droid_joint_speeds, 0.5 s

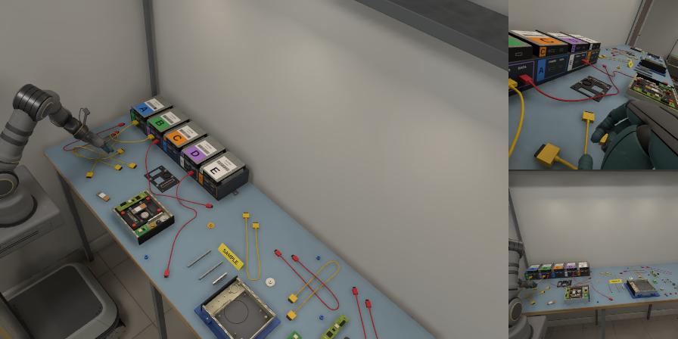R joints 4 36 41 119 97 -71 4, 464 92 49, 48 1 -88, 10 -99 4, 9, tips 15 24 91, 15 54 92, 6 36 62. Torso joints 564. Base. Camera -26 -1078 1203, 54 45 -72, 71 -70 10

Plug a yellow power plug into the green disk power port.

[-0.09, 0.32, -0.18, -0.21, -0.26, 0.07, 0.07, 0.89, 0.000, 0.000, 0.000, 0.000, 0.000, 0.000, 0.000, 0.000, 0.000, 0.000, 0.000, 0.000, 0.000]
